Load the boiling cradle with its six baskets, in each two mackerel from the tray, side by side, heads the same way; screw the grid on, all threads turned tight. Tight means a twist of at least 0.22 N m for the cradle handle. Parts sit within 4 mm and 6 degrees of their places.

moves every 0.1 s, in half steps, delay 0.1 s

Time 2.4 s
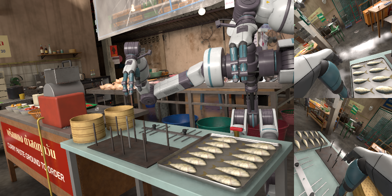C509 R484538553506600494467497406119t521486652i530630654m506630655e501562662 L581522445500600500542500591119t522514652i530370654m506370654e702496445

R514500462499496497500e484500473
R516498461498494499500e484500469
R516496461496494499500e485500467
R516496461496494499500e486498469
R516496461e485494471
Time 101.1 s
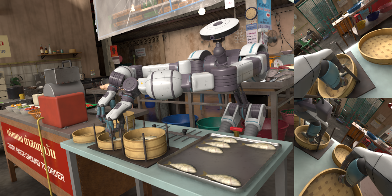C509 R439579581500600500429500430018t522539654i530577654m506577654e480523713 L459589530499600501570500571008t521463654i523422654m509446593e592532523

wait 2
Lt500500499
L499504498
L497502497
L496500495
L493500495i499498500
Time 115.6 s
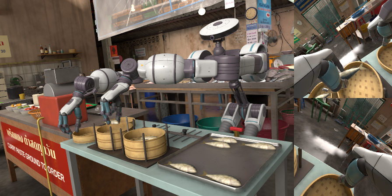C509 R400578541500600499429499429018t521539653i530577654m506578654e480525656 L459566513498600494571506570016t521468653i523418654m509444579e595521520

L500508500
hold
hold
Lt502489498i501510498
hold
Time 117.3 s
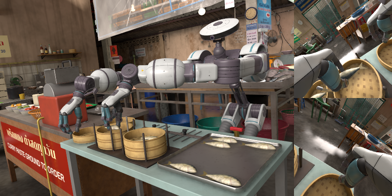C509 R400578541500600499429499429018t521539653i530577654m506578654e480525656 L459572513497600494571506571016t522467653i523418655m509444579e594524520

L500526500e500510500
R500498500 L500510500e502498499
L501506502
L500502500
hold
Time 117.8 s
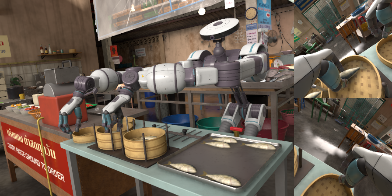C509 R400578541500600499429499430018t521539653i530577654m506578654e480525656 L459578512497600494571506571016t522467653i523418655m509444579e595527520

hold
hold
Lt500492498i501508498
Lt500497499i500503499
Lt500501500i500499500
hold
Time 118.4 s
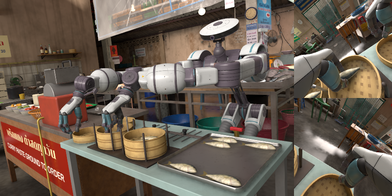C509 R400578541500600499429499429018t521539653i530577654m506578654e480525656 L459578512497600494571506571017t522468653i523417655m509444579e595527520

Li500499500
Lt500502500i500498500m500501503
Lm500501506
Li500498500m500502509
L500498500m500501509
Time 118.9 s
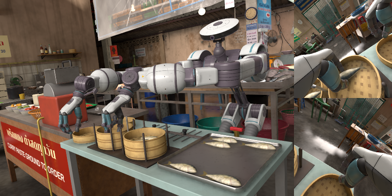C509 R400578541500600499429499429018t521539653i530577654m506578654e480525656 L459578512497600494571506571020t522470653i523415655m509445582e595527520

L500488500m500500507
L500472500m500500503
L503450500m499500502
L509432498
L525416492e520456484
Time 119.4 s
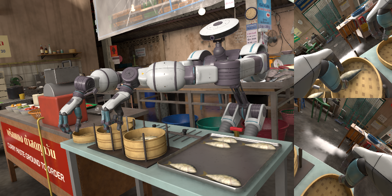C509 R400578541500600499429499429018t521539653i530577654m506578654e480525656 L459573512497600494570506571020t522471653i523413655m509446592e595525520

L544410487503498500500e537452472
L567416481e557456459
L585430474e573466450
L600452470503502497500
L605468468
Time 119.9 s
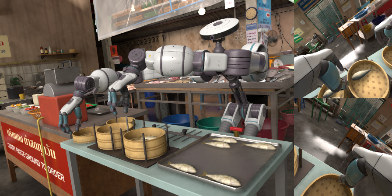C509 R400578541500600499429499429018t521539653i530577654m506578654e480525656 L472553509497600494570507571020t522471653i523413655m508446592e606515512

L611490468505500496500e599502447
L611502468e603504452
L610514467503500497500e604512456
L610522467e608518461
L610534467503500497500e607522466
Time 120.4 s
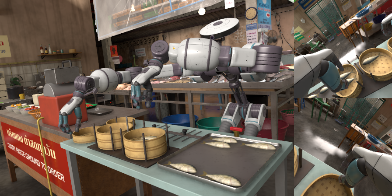C509 R400578541500600499429499429018t521539653i530577654m506578654e480525656 L499549501497600496570505571020t522471653i523413655m508446592e632515499

L607538469e609522472
L605546471505500496500e609526478
L604550469e605526483
L601552469504500499500e605526489
L600554470504500499500e606526493
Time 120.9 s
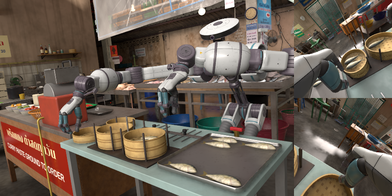C509 R400578541500600499429499429018t521539653i530577654m506578654e480525656 L526559493498600497570503571020t522471653i523413655m508446592e659521492

L600550470e605522499
L601554472503500497500e602524504
L601552472503500497500e603520509
L600552470e604516513
L592546474
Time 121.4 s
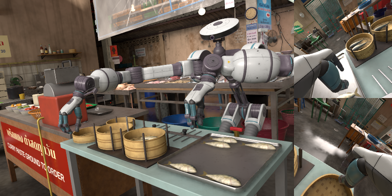C509 R400578541500600499429499429018t521539653i530577654m506578654e480525656 L551572485499600499570501571020t522471653i523413655m508446592e686527492

L579536477502500499500
L557524484
L534516491502500499500
L515508496502500499500
L507506496
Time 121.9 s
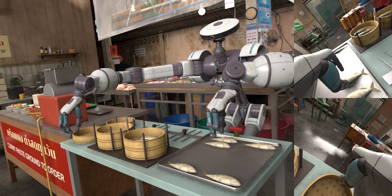C509 R400578541500600499429499429018t521539653i530577654m506578654e480525656 L569580480499600500570500571020t522471653i523413655m508446592e704530496

hold
hold
hold
hold
L500508500
L500516500
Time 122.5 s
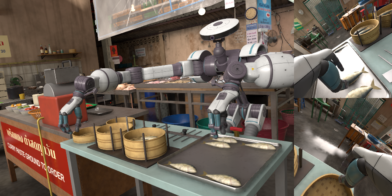C509 R400578541500600499429499430018t521539653i530577654m506578654e480525656 L570581480500600501570500571020t522471653i523413655m508446592e705530496

L500530500
L499538498
L500540500e498510501
L500532500e498506501
L498524501e500502500
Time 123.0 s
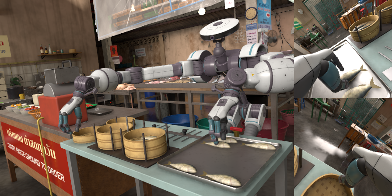C509 R400578541500600499429499430018t521539653i530577654m506578654e480525656 L570588480500600501570499571020t522471653i523413655m508446592e705532496

L500518500
L500508500
hold
Lt499500500i499499500
hold
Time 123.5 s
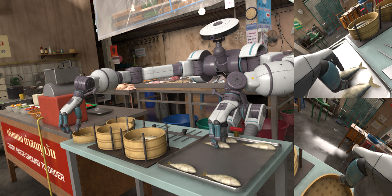C509 R400578541500600499429499429018t521539653i530577654m506578654e480525656 L570592480499600501570500571020t522471653i523414654m508446592e705533496

hold
Lt500496500i500502500
Lt500495500i500503500
Lt500499500i500504500
Lt500498500i500502500
Lt501493499i501506499m500500498
Lt501488498i501510498m501500496
Lt501489497i502511497
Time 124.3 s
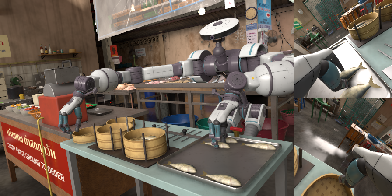C509 R400578541500600499429499429018t521539653i530577654m506578654e480525656 L570591480499600501570500571017t521468653i523415655m508446591e705533496

Lt501488497i502512497m500500496
L500498500m500500496
L501486502i501511498m500500496
L497468503m500500496
L490450503
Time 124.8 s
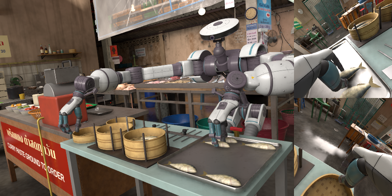C509 R400578541500600499429499429018t521539653i530577654m506578654e480525656 L570591480500600501570500571015t522466653i523416654m509446585e705532496

L470438511498500501500m500500496
L445434522496500501500
L423436532e418478482
L408442536496500501500m500498498e405476482
L404448537496500501500e402480485
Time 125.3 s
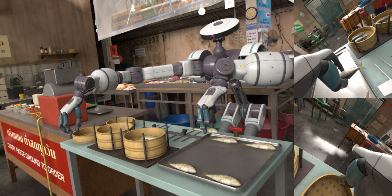C509 R400578541500600499429499430018t521539653i530577654m506578654e480525656 L558575485499600499570502571015t522466653i523416655m509446580e695529494

L402454539496500501500e400484489
L402456539494500502500e397482494
L402458539494500502500e393482499
L402462542494502502500e394484504
L399464541e394482509
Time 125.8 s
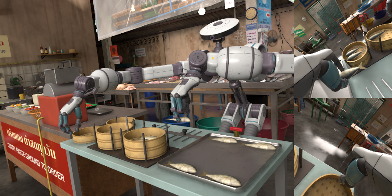C509 R400578541500600499429499430018t521539653i530577654m506578654e480525656 L533564494498600495570505571016t522466653i523416655m509444579e669524491

L399468541494500502500e395482514
L400468538e394482519
L399474541494500502500e395484524
L397476541494500502500e399486528
L396484544494500502500e399486534
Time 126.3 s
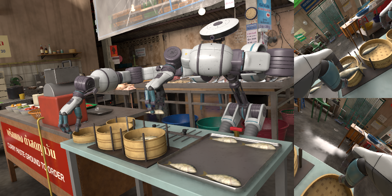C509 R400578541500600499429499430018t521539653i530577654m506578654e480525656 L507556505497600491570509570016t522466653i523416655m509444579e642519495

L395488542494500502500e398488540
L397498541494502502500e405496542
L397512541495502504500e406502546
L400526538495500504500e413508548
L408542536494500502500e418516549
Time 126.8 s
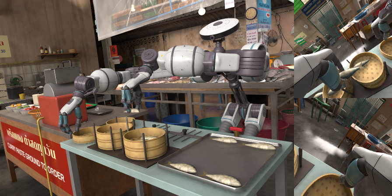C509 R400578541500600499429499430018t521539653i530577654m506578654e480525656 L481555515495599488571512570016t522466653i523416655m509444579e616517506

L426554530494500502500e438526541
L451556519495500504500e462528526
L475546508
L491532502
L497516500498500501500
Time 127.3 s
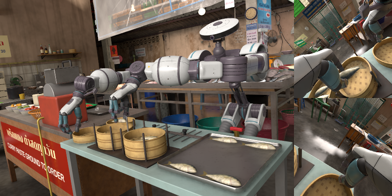C509 R400578541500600499429499430018t521539653i530577654m506578654e480525656 L467567521494599485570515570016t522466653i523416655m509444579e601522515

L500506500
hold
hold
hold
R501512504 L500510500
R502524506 L501520502
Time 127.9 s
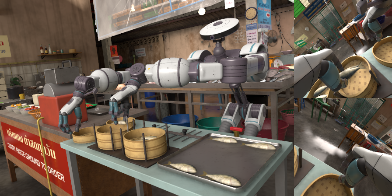C509 R400578541500600499429499430018t521539653i530577654m506578654e480525656 L466568521494599484570516569016t522466653i523416655m509444579e600523515

R501540507 L501534502498498501500
R500544503 L500538500
R498542501 L500534500
R500532500 L500520500e500504500
R500516500 L500510500
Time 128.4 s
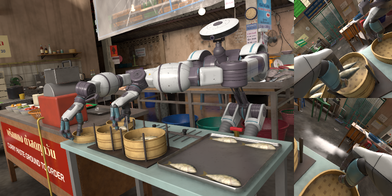C509 R401587542500600499429499429018t521539653i530577654m506578654e480529657 L467576521494598483570516570016t522466653i523416655m509444579e601528515

hold
hold
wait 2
Rt500504500i500498500m500497500 L500502500t500495499i501506499
Rt500505500i500496500m500496500 Lt500501500i500501500
Rt500505500m500496500 Li500499500
